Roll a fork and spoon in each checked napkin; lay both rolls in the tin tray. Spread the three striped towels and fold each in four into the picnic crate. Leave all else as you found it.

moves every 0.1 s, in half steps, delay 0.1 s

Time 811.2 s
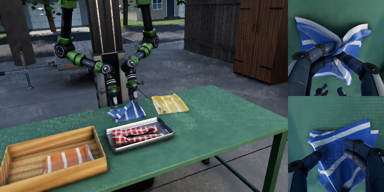C522 R442639569499600502462498592026t500478646i512521647m488521647e362551616 L473636582499600502538502407000t500507642i512491645m488492645e507553669

hold
hold
hold
hold
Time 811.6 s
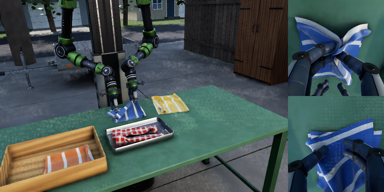C522 R442642569499600502462498592026t500478646i512521647m488521647e364552616 L473636582499600502538502407000t500507642i512491645m488492645e507553669

Rt500503499i500498499m500498499
Rt500507497i500494498m500494498
Rt500501500i500499500m500499500
Rt500504499i500497499m500497499
Rt500508497i500494498m500494498
Rt500499500i500500501m500500501
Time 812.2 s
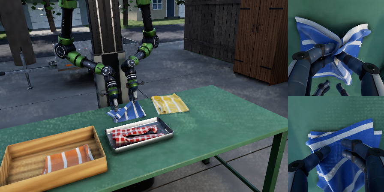C522 R442642569499600502462498592019t500482645i512518646m488518646e364552616 L473636582499600502538502407000t500507642i512491645m488492645e507553669

Rt500503500i500497500m500497500
Rt500497503i500501502m500501502
Rt500502500i500498499m500498499
Rt500498501i500501501m500501501
Rt500503499i500497499m500497499
Rt500501501i500499501m500499501
Rt500504499i500497499m500497499
Rt500500501i500500501m500499501
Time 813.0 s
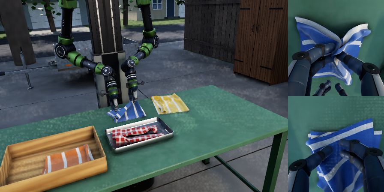C522 R442642569499600502462498592010t500486645i512513646m488514646e364552616 L473636582499600502538502407000t500507642i512491645m488492645e507553669

Rt500503499i500498499m500498499
Rt500501501i500498501m500498501
Rt500503499i500497499m500497499
Rt500508497i500493498m500493498
Rt500501500i500499500m500499500
Rt500505498i500496499m500496499
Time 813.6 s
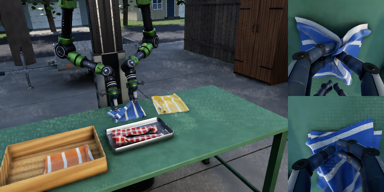C522 R442642569499600502462498592000t500492643i512508645m488508645e364552616 L473636582499600502538502407000t500507642i512491645m488492645e507553669

Rt500500502i500498501m500498501
hold
Rt500500502i500498501m500498501
Rt500499500i500500501m500500501
Rt500506497i500495498m500495498
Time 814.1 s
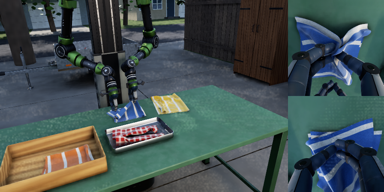C522 R442642569499600502462498592000t500493645i512506646m488506646e364552616 L473636582499600502538502407000t500507642i512491645m488492645e507553669

Rt500512494i500491496m500491496
Rt500514493i500489495m500489495
Rt500509496i500492497m500492497
Rt500502499i500498499m500498499
Rt500498501i500501500m500501500
Rt500499501
hold
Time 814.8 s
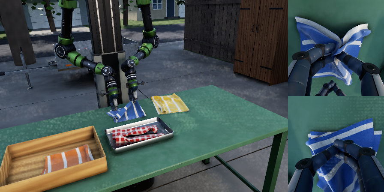C522 R442642569499600502462498592000t500496644i512505646m488505646e364552616 L473636582499600502538502407000t500507642i512491645m488492645e507553669

Ri500499500m500499500
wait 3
R501492497503500501500
R504482494510500503500t500497501i500502500m500502500
R508468487520498508500t500489501i500509500m500509500
R512462481527496512500t500493501i500505500m500505500
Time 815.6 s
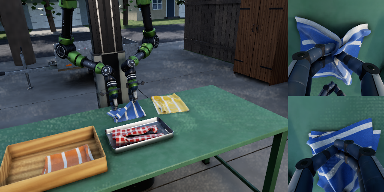C522 R443640568498600505462495592000t500494645i512506646m488506646e364552616 L473636582499600502538502407000t500507642i512491645m488492645e507553669

R519464474532494514500t500488501i500512501m500512501
R520476472536494513500t500496501i500505501m500505501
R525490468539494514500t500489500i500511500m500511500
R528500465541494513500t500497500i500503500m500503500
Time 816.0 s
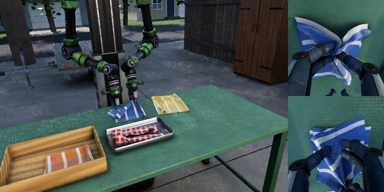C522 R445635565491597523461475589015t500483646i512515647m488516647e373554616 L473636582499600502538502407000t500507642i512491645m488492645e507553669

R531504462541494515500t500490500i500510500m500510500
R531508462539494514500t500497500i500503500m500503500
R528510465536494513500t500490500i500511500m500511500
R522512473531496510500t500498500i500503500m500503500
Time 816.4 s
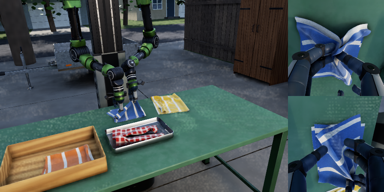C522 R450636559482588544461452579031t500475646i512523647m488523647e389557606 L473636582499600502538502407000t500507642i512491645m488492645e507553669

R513514483526496508500t500490500i500510500m500510500
R506516492521498505500t500497500i500503500m500503500
R501520497517498505500t500492500i500508500m500508500
R500524500512498504500t500497500i500503500m500503500
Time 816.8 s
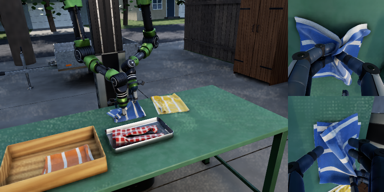C522 R452638556477579557462439569046t500468646i512531647m488531647e400556595 L473636582499600502538502407000t500507642i512491645m488492645e507553669

R498530501510498505500t500496500i500504500m500504500
R498532501508498504500
R498528501i500502500m500502500
R497520503502500499500
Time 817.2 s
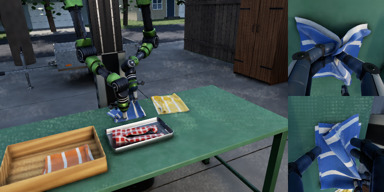C522 R452643556474575561463434565054t500464646i512535647m488535647e404555590 L473636582499600502538502407000t500507642i512491645m488492645e507553669

R497512503
hold
R499502503500500500500
hold
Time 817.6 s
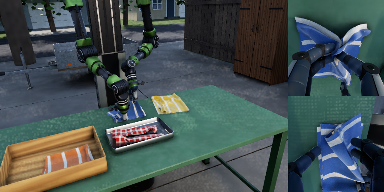C522 R452645556475575562462434565055t500463646i512535647m488535647e405555589 L473636582499600502538502407000t500507642i512491645m488492645e507553669

hold
hold
R494498506
R487498511
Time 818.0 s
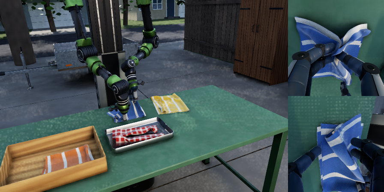C522 R452646556475574562462433565055t500463646i512535647m488535647e406555589 L473636582499600502538502407000t500507642i512491645m488492645e507553669

R483500517501502502500
R481500519
R480500522499502503500
R481500524
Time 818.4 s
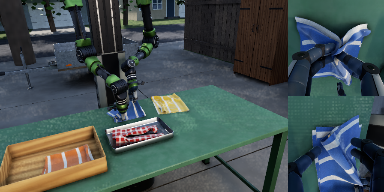C522 R450646559475574562464433565055t500463646i512535647m488535647e404555591 L473636582499600502538502407000t500507642i512491645m488492645e507553669

R483498523498502501500
R481500526498502501500
R485498524
R485500524496502501500
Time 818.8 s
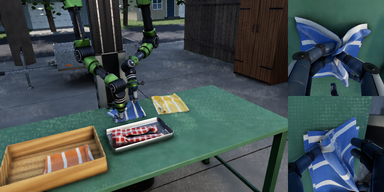C522 R447646562475575562465434566055t500463646i512535647m488535647e400556595 L473636582499600502538502407000t500507642i512491645m488492645e507553669

R491498516
hold
hold
hold
